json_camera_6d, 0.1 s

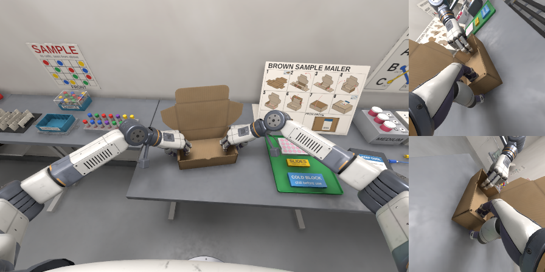R 113 50 723, -13 46 88, -99 -3 -13, 31, tips 15 24 125, 24 70 126, 6 69 125, -10 39 60, -22 40 58. L -100 69 703, 7 47 88, -98 22 -4, 29, tips 15 -24 125, 24 -69 125, 7 -69 125, -10 -40 66, -22 -39 60. Base. Head 3 50. Camera 620, 0 -64 -77
{"right": {"position": [0.113, 0.050, 0.723], "rotation": [0.034, 0.890, -0.455, -0.991, -0.030, -0.132], "gripper": 0.031, "thumb": [0.015, 0.024, 0.125], "index": [0.024, 0.070, 0.126], "middle": [0.006, 0.069, 0.125], "ring": [-0.010, 0.039, 0.060], "little": [-0.022, 0.040, 0.058]}, "left": {"position": [-0.100, 0.069, 0.703], "rotation": [0.211, 0.854, -0.476, -0.975, 0.219, -0.039], "gripper": 0.029, "thumb": [0.015, -0.024, 0.125], "index": [0.024, -0.069, 0.125], "middle": [0.007, -0.069, 0.125], "ring": [-0.010, -0.040, 0.066], "little": [-0.022, -0.039, 0.060]}, "base": [0.000, 0.000, 0.000], "head": [0.061, 0.878]}

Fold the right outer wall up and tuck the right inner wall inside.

{"right": {"position": [0.116, 0.065, 0.744], "rotation": [0.038, 0.864, -0.502, -0.993, -0.024, -0.116], "gripper": 0.031, "thumb": [0.015, 0.023, 0.124], "index": [0.024, 0.070, 0.126], "middle": [0.006, 0.070, 0.125], "ring": [-0.010, 0.042, 0.076], "little": [-0.021, 0.040, 0.059]}, "left": {"position": [-0.100, 0.077, 0.712], "rotation": [0.207, 0.845, -0.493, -0.976, 0.215, -0.042], "gripper": 0.029, "thumb": [0.015, -0.024, 0.124], "index": [0.024, -0.069, 0.125], "middle": [0.007, -0.068, 0.125], "ring": [-0.010, -0.040, 0.069], "little": [-0.021, -0.039, 0.060]}, "base": [0.000, 0.000, 0.000], "head": [0.061, 0.878]}
